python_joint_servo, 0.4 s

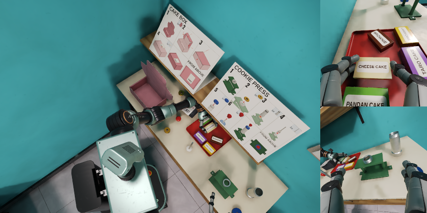R joints -30 46 118 90 -15 57, 468 -261 958, 80 51 -32, 41 -85 -33, 126, tips 0 -75 146, 12 74 147, -12 74 147. L joints 33 14 48 62 -77 -6, 633 199 848, 26 -72 -64, -96 -27 -9, 71, tips 0 45 146, 12 -40 147, -12 -47 147. Torso joints 764. Base. Camera 124 -145 2238, 15 39 -91, 95 -31 2
right.servo_j([-0.531, 0.809, 2.066, 1.564, -0.261, 0.997])
right.gripper.move(0.126)
right.move_thumb(0.000, -0.075, 0.146)
right.move_index(0.012, 0.074, 0.147)
right.move_middle(-0.012, 0.074, 0.147)
left.servo_j([0.583, 0.238, 0.837, 1.088, -1.342, -0.098])
left.gripper.move(0.071)
left.move_thumb(0.000, 0.045, 0.146)
left.move_index(0.012, -0.040, 0.147)
left.move_middle(-0.012, -0.047, 0.147)
torso.move(0.764)
base.move(0.000, 0.000, 0.000)

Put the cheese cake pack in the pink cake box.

right.servo_j([-0.529, 0.799, 2.088, 1.461, -0.268, 1.076])
left.servo_j([0.576, 0.242, 0.872, 1.087, -1.354, -0.075])
left.gripper.move(0.053)
left.move_thumb(0.000, 0.034, 0.145)
left.move_index(0.012, -0.033, 0.146)
left.move_middle(-0.012, -0.031, 0.146)
